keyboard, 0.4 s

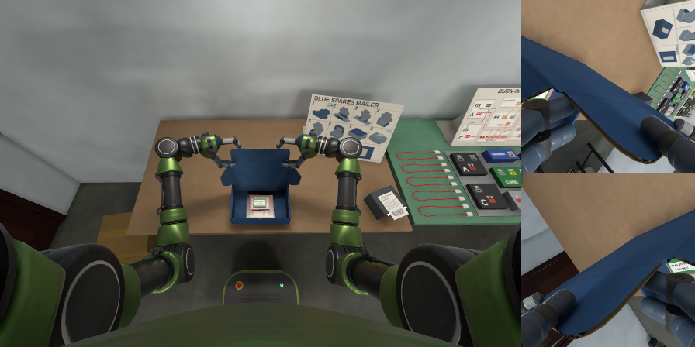R 81 665 457, -72 68 10, 58 68 -44, 51, tips 0 -34 145, 12 33 146, -12 33 147. L -92 666 457, 73 68 10, 58 -68 44, 50, tips 0 34 145, 12 -33 147, -12 -33 146. Base. Head 0 60. Camera 1770, 0 87 50, 100 0 0

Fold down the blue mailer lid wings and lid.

R> f7 s21 i16 q10 j2 x13 thumb 0 8 -1 index 0 -6 -1 middle 0 -6 -1 L> f5 s21 i17 e10 l2 x6 thumb 0 -4 0 index 0 3 -1 middle 0 3 0
